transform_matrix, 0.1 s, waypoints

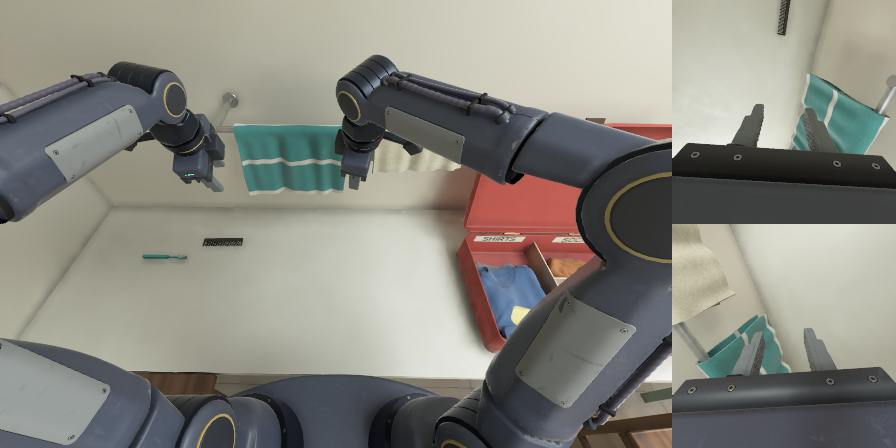R 510 -45 437, 36 0 -93, -90 25 -35, 46. L 500 246 440, 37 0 -93, 92 9 37, 47. Base. Head 0 50. Camera 49 0 821, 64 0 -77, 0 -100 0
right matrix: -0.238 -0.903 0.358 0.510 -0.967 0.254 -0.003 -0.045 -0.088 -0.347 -0.934 0.437; gripper: 0.046
left matrix: -0.081 0.924 0.374 0.500 0.996 0.087 0.000 0.246 -0.032 0.373 -0.927 0.440; gripper: 0.047
base: 0.000 0.000 0.000
head: 0.000 0.874

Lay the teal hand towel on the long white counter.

right matrix: -0.108 -0.912 0.396 0.535 -0.993 0.116 -0.004 -0.027 -0.043 -0.393 -0.918 0.479
left matrix: -0.065 0.921 0.384 0.532 0.998 0.068 0.006 0.240 -0.020 0.383 -0.923 0.479; gripper: 0.044
head: -0.003 0.872
